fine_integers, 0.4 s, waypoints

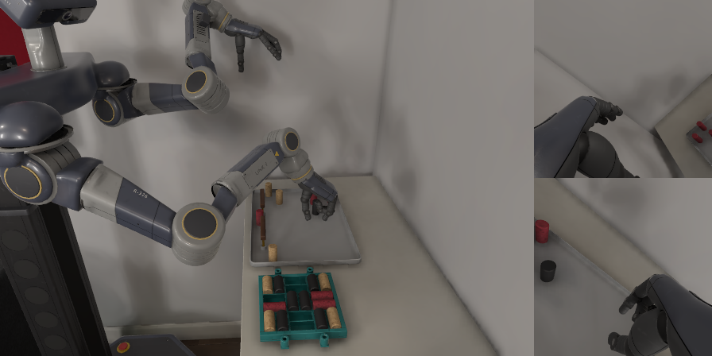R 621 -15 946, -9 2 -100, 100 3 -9, 16, tips 15 25 125, 15 69 126, 6 43 74, -10 40 66, -21 39 60. L 490 304 1287, 31 8 -95, -95 12 -30, 96, tips 15 12 123, 21 -106 124, 4 -106 125, -13 -107 122, -28 -104 102. Base. Camera 464 -827 1471, 3 89 -45, 100 -5 -2
62085,-1476,94589,-21338,-21963,714,1634,1483,2494,12471,1482,6919,12593,638,4336,7395,-1014,4005,6575,-2122,3893,5967,48959,30445,128741,-18940,21179,-2102,9600,1509,1203,12308,2108,-10567,12423,401,-10621,12530,-1251,-10688,12155,-2812,-10438,10221,0,0,0

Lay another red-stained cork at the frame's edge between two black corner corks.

67818,12346,94389,-19058,-19296,-4771,1584,1494,2474,12474,1462,6890,12586,631,4357,7409,-1016,3986,6503,-2092,3882,5973,48952,30451,128746,-18938,21182,-2108,9600,1509,1202,12308,2108,-10567,12423,401,-10621,12529,-1251,-10689,12155,-2812,-10438,10221,-15,9,6
